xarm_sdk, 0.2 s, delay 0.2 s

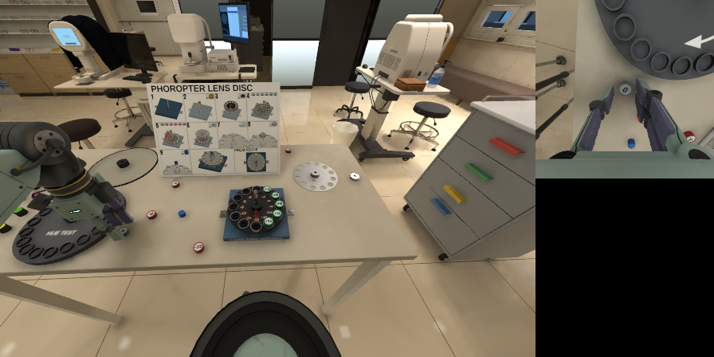R 493 370 33, 0 0 -100, 96 27 0, 35. Base. Camera 238 -2 435, 72 -2 -69, -3 -100 0
arm.set_servo_cartesian([492.9, 370.3, 33.4, -179.9, 0.2, 105.6])
arm.set_gripper_position(247)
base.move(0.0, 0.0, 0.0)

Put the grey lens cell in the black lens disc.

arm.set_servo_cartesian([492.6, 370.9, 24.5, -179.9, 0.1, 105.5])
base.move(-0.1, 0.3, 0.0)
